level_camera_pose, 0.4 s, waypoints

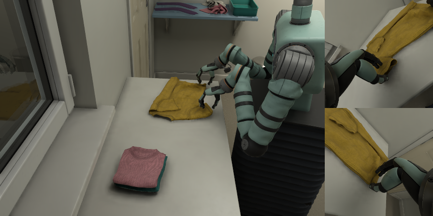R 220 705 1226, -7 100 2, -95 -8 30, 32, tips 12 17 104, 18 61 106, 4 61 105. L 211 704 1015, -7 100 0, 99 7 -11, 31, tips 13 -17 104, 18 -61 106, 3 -61 105. Base. Camera 1542, 1 58 82, 100 -1 0
R555676557493600502405492530032t500500500i500500500m500500500 L553676504493600500599507489031t500500500i500500500m500500500 B500500500

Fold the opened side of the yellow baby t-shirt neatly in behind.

R556682556493600502405493530032t500500501 L553682504493600500599507488031
